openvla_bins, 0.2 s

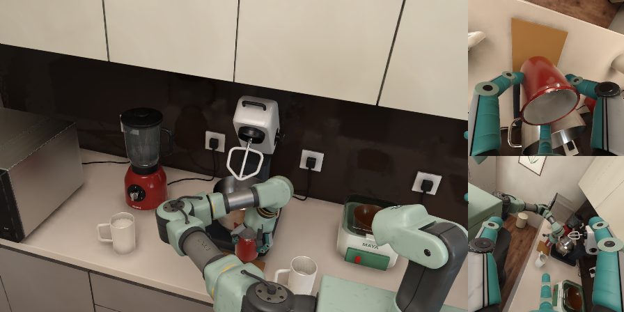R 469 41 806, -95 10 30, 23 -45 86, 142, tips 0 -82 147, 71 41 147, -71 41 147. L 41 252 1276, -32 66 68, -88 7 -48, 68, tips 0 41 145, 40 -23 146, -33 -21 146. Camera 1031, 6 -85 -52

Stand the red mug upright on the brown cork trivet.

128 128 128 128 128 128 255 128 128 128 128 128 128 128 128 128 121 149 141 125 140 136 96 128 128 128 128 128 128 128 128 128
